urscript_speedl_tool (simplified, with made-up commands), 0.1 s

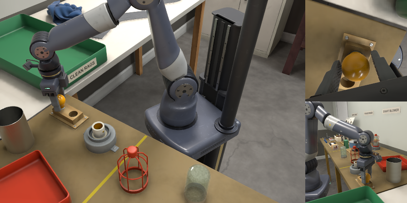R -322 653 742, 0 100 1, 1 -1 100, 53. Camera 705, 0 66 75, 100 0 0

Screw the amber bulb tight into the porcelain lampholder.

speedl(in_tool([0.003, -0.003, -0.002, 0.00, 0.00, 0.00]), a=5)
rq_move(145)
